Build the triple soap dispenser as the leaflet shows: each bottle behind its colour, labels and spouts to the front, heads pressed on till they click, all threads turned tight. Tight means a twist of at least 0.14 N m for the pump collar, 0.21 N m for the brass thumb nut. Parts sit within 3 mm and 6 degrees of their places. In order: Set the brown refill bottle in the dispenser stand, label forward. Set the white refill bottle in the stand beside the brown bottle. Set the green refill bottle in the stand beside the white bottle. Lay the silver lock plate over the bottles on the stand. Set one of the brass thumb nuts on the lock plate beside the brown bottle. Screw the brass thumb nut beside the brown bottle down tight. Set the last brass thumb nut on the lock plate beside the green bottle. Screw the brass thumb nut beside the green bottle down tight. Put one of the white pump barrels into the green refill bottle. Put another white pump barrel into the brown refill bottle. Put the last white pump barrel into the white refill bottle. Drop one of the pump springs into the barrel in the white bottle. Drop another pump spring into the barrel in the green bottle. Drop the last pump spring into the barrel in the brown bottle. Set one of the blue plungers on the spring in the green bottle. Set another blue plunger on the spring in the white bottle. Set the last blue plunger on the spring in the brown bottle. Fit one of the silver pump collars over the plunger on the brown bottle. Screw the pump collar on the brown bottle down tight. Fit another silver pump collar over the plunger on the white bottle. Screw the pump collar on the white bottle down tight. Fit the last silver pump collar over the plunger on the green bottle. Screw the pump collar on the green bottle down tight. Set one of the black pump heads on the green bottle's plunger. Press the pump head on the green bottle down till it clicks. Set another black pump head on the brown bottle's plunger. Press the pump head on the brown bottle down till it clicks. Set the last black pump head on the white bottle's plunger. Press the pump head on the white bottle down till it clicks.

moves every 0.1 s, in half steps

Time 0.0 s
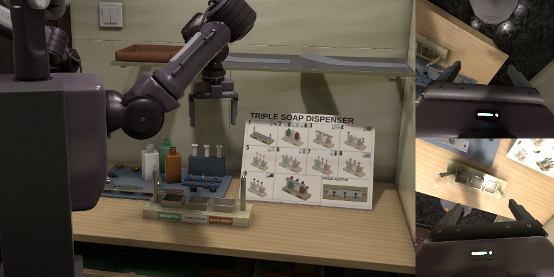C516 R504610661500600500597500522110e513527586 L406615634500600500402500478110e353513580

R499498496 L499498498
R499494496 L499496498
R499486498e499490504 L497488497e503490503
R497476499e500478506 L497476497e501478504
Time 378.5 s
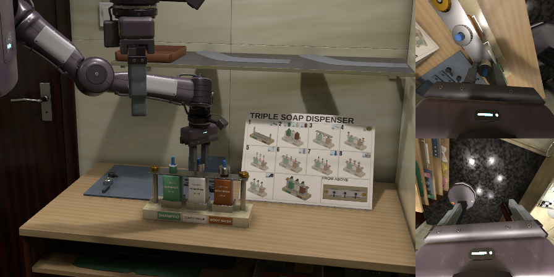C516 R475550462500600500516500401110e399467457 L494643661499600501421500439032e426568624

L497498503500600500500
L497498503500600500500
L497498503500602500500
L497498503500600500500
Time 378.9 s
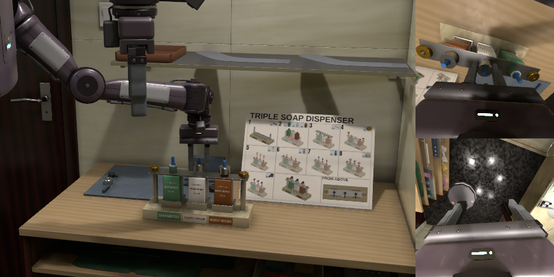C516 R475550462500600500516500401110e399467457 L494644661500600501401499513032e420574626

L499498503500600500500
L499498503500600500500
L499498503500600500500
L499498503500600500500
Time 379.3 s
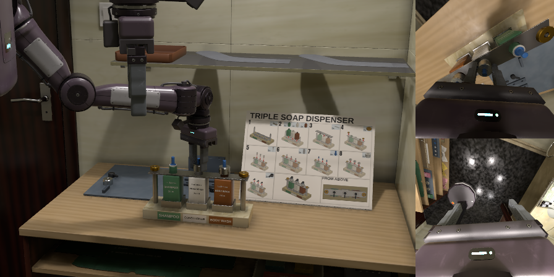C516 R475550462500600500516500401110e399467457 L494644661500600501438499579032e414579629

L499498503500602500500
L499498503500602500500
L499498503500600500500
L501498502500600500500
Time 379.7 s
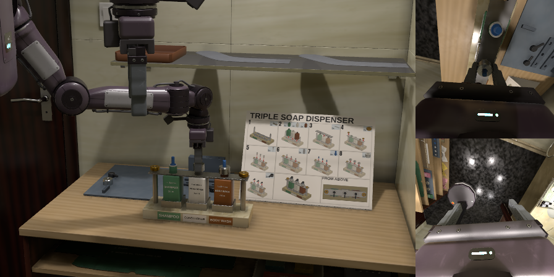C516 R475550462500600500516500401110e400467457 L494644661501600500512500599032e409582631

L500498500500600500500
L500498500499600498500
L500498500499600498500
L500498500500600500500
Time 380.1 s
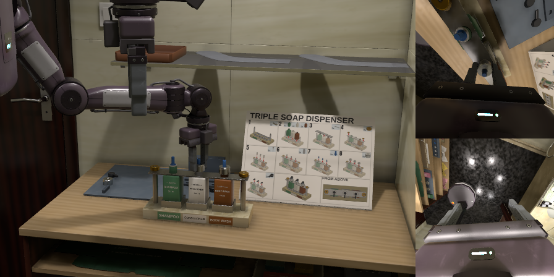C516 R475550462500600500516500401110e400467457 L494644661501600499579500562032e407583633

L497498499500600500500
L497498499500600500500
L497498499500600500500
L497498499500600500500
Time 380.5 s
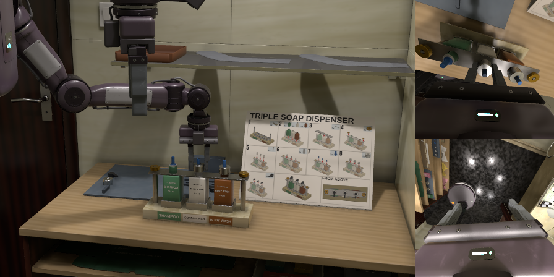C516 R475550462500600500516500401110e399467457 L494644661500600499599500489032e408582636

L497498499500600500500
L497498499500600500500
L496498499500576500500
L496498499500536500500
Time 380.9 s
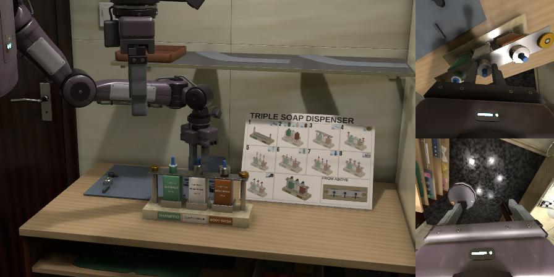C516 R475550462500600500516500401110e399467457 L494644661500600499573500432032e411579641

hold
hold
L496498499500498500510
L496498499500498500509
hold
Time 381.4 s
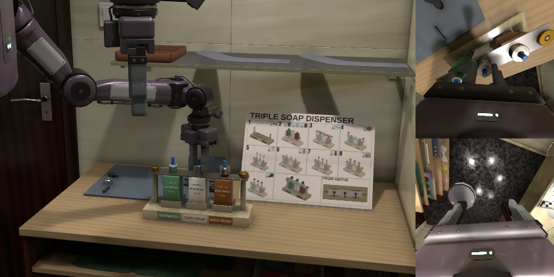C516 R475550462500600500516500401110e399467457 L494644661500600499572500431036e411578641

hold
L498498501500492500500
L498498501500456500500
L498498501499416498500
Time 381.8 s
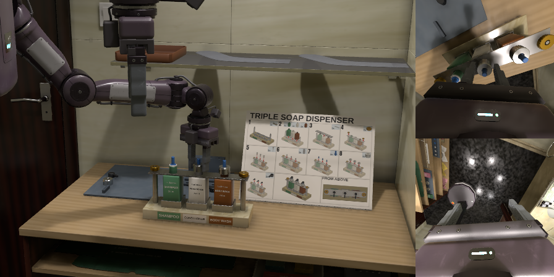C516 R475550462500600500516500401110e399467457 L494644661499600499582500443041e410579640

L498500501499398498500
L496500501500396500500
L496498501500398500500
L496498501500398500500
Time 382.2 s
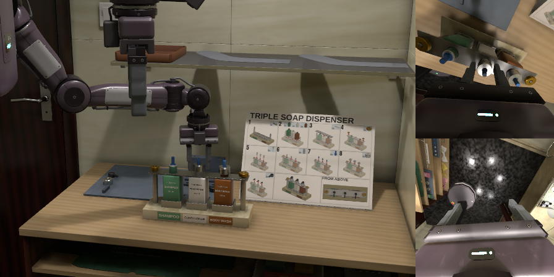C516 R475550462500600500516500401110e399467457 L494644661501600499598499518041e408582636

L498498501500398500500
L498500501500398500500
L497500503500396500500
L497498503500396500500
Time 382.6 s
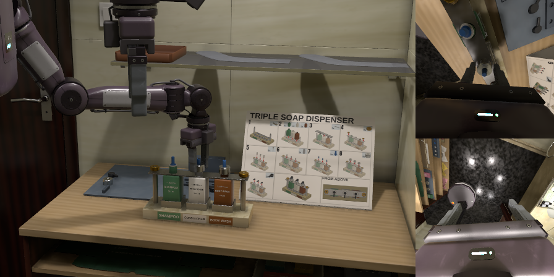C516 R475550462500600500516500401110e399467457 L494644661501600500555500583041e407583633

L496498501500398500500
L498498501500398500500e523486487
L498500501501398502500
L496498501501396502500
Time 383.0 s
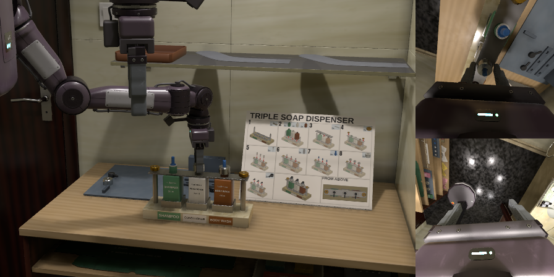C516 R475550462500600500516500401110e399467457 L494644661501600501478500598041e410581630

L496498501500396500500
L497498503500398500500
L497500503500398500500
L498498501500398500500
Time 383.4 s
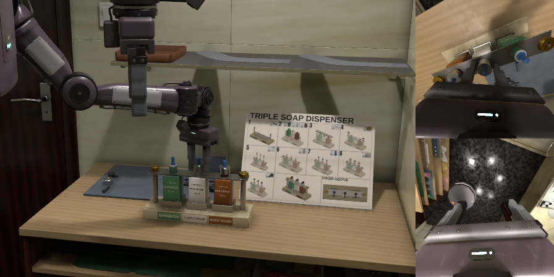C516 R475550462500600500516500401110e399467457 L494644661500600501415500552041e416578628

L496498501500398500500
L496498501500398500500
L496498499501398502500
L496498501501398502500
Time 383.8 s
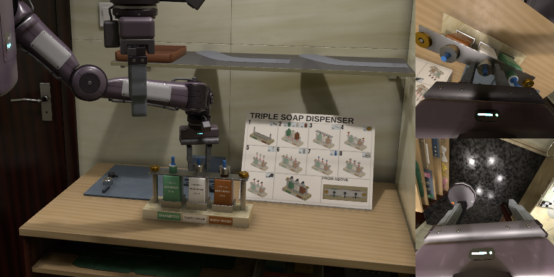C516 R475550462500600500516500401110e399467457 L494644661499600501403499475041e423571625

L496498501500396500500
L496498501500398500500
L496498499500398500500
L496498501502398499500
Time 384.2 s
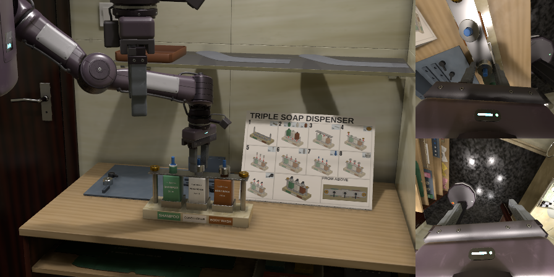C516 R475550462500600500516500401110e399467457 L494644661499600500451499413041e428565624

L498498501502396499500
L497498499500404500500
L496498501500442500500
L497496503500480500500
